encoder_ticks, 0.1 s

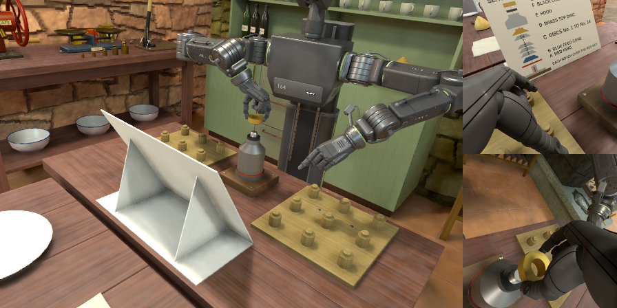R joints 94 28 -86 93 121 -70 -48, 459 8 988, 0 0 -100, -33 94 0, 26, tips 13 13 104, 13 65 105, 5 38 53, -8 36 47, -19 35 43. L joints 105 71 -116 109 117 -34 11, 497 215 920, -19 -50 -84, -94 35 0, 59, tips 13 9 104, 12 -88 104, 5 -37 62, -8 -34 55, -18 -33 50. Torso joints 649. Base. Camera 1342 441 1346, -78 -45 -45, -53 84 8
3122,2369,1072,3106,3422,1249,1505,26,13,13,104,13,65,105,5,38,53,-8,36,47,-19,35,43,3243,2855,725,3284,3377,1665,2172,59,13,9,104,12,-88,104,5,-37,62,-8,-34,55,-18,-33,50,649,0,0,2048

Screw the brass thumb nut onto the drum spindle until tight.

3115,2371,1069,3108,3417,1256,1503,11,14,32,100,15,46,101,5,38,52,-8,36,47,-18,35,43,3243,2854,725,3284,3377,1665,2172,59,13,9,104,12,-88,104,5,-37,62,-8,-34,55,-17,-33,49,649,0,0,2048
